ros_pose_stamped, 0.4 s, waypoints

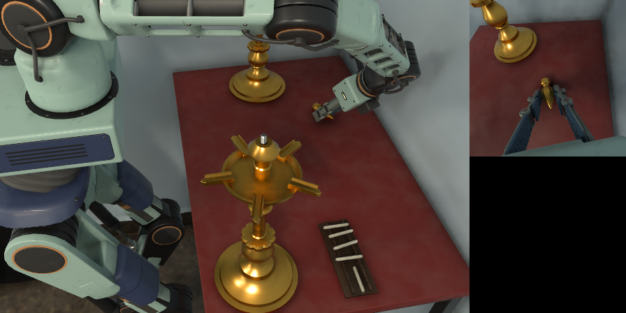R 558 165 746, -21 53 -82, 93 37 0, 30. Base. Camera 193 -650 1466, 12 69 -71, 99 -17 0
pose: {position: {x: 0.5580, y: 0.1654, z: 0.7456}, orientation: {x: -0.535, y: -0.789, z: -0.169, w: 0.250}}
gripper: {position: 0.0299}
base: {forward: 0.0000, left: 0.0000, turn_left: 0.000}

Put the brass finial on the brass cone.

pose: {position: {x: 0.5573, y: 0.1496, z: 0.7831}, orientation: {x: -0.615, y: -0.766, z: -0.114, w: 0.149}}
gripper: {position: 0.0147}
base: {forward: -0.0001, left: -0.0001, turn_left: 0.000}
